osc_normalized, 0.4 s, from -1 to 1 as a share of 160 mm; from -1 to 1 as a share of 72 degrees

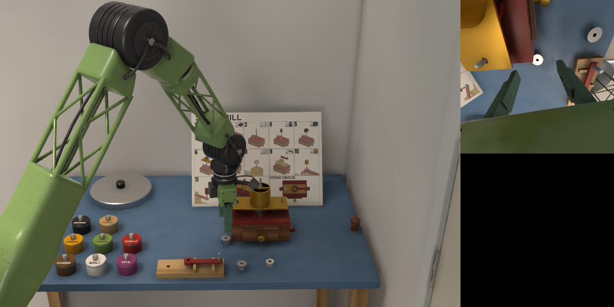R 788 -39 75, 0 0 -100, -66 -75 0, 69. Base. Camera -285 -900 1002, 70 55 -46, 61 -79 -1

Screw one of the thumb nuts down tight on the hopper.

[0.000, 0.002, -0.196, 0.000, 0.001, 0.003, -0.33, 0.000, 0.000, 0.000]
